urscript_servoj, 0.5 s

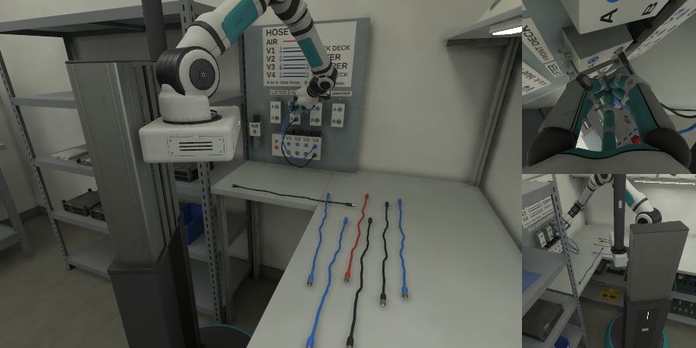R joints -44 46 89 74 56 119, 393 601 320, -38 73 -56, -69 -63 -36, 10, tips 0 -13 147, 12 -4 147, 8 10 146, -8 11 147, -12 -4 147. Torso joints 895. Base. Camera 224 -713 530, 1 93 -37, 100 -2 -2
servoj([-0.7683, 0.7965, 1.5567, 1.2869, 0.9712, 2.0843])
rq_move(239)
set_thumb([0.000, -0.013, 0.147])
set_index([0.012, -0.004, 0.147])
set_middle([0.008, 0.010, 0.146])
set_ring([-0.008, 0.011, 0.147])
set_little([-0.012, -0.004, 0.147])
set_torso([0.895])
set_base([0.000, 0.000, 0.0000])

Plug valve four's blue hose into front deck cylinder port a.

servoj([-0.7750, 0.8098, 1.5344, 1.2900, 0.9659, 2.0921])
rq_move(255)
set_thumb([0.000, -0.012, 0.147])
set_index([0.012, -0.003, 0.147])
set_middle([-0.002, 0.008, 0.142])
set_ring([0.001, 0.009, 0.143])
set_little([-0.013, -0.004, 0.147])
set_base([0.000, 0.000, 0.0001])
